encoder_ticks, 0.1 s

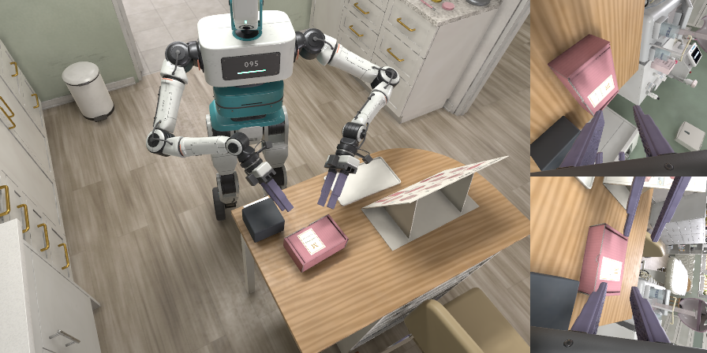R joints 54 23 -59 103 -145 62 -50, 588 37 174, 63 50 -60, 58 22 79, 40. L joints 53 61 -64 110 54 -30 145, 598 174 170, 71 -50 -49, 65 24 72, 50. Torso joints 395. Base. Camera 1179 -153 1183, -58 12 -81, 18 98 1
2663,2304,1379,3220,397,2759,1480,40,2650,2739,1325,3298,2662,1705,3697,50,395,0,0,2048

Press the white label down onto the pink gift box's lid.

done
